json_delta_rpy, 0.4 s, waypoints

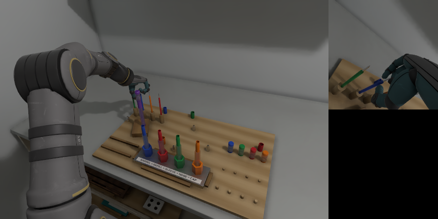R 579 215 919, 5 -2 -100, 94 -34 6, 9, tips 14 24 90, 15 55 92, 5 36 62. Base. Camera 23 -215 1354, 69 42 -59, 46 -89 -9

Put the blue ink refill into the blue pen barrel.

{"arm": {"position": {"x": -0.7, "y": 0.8, "z": 0.1}, "rotation": {"roll": -0.5, "pitch": 0.0, "yaw": 0.0}, "grip": 0.02, "thumb": {"thumb_x": 1.0, "thumb_y": 5.0, "thumb_z": 0.0}, "index": {"index_x": 1.0, "index_y": -5.2, "index_z": 0.0}, "middle": {"middle_x": 0.0, "middle_y": 0.1, "middle_z": 0.2}}}
